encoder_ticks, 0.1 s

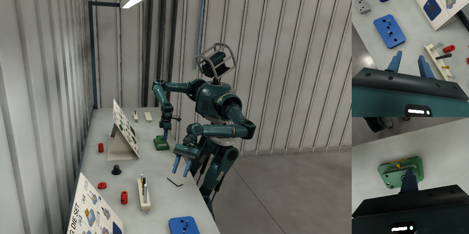R joints 97 7 -104 95 -84 76 -86, 395 44 76, 0 1 -100, 14 99 1, 0. L joints 77 76 -70 81 -122 69 46, 541 613 179, 48 41 -77, 63 -78 -2, 44. Torso joints 425. Base. Camera 968 1523 817, -37 -86 -35, -92 38 6
3155,2128,860,3132,1095,2907,1075,0,2927,2916,1249,2965,656,2829,2571,44,425,0,0,2048

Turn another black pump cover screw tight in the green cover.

3142,2130,874,3130,1085,2922,750,0,2927,2916,1249,2965,656,2828,2571,44,425,0,0,2048
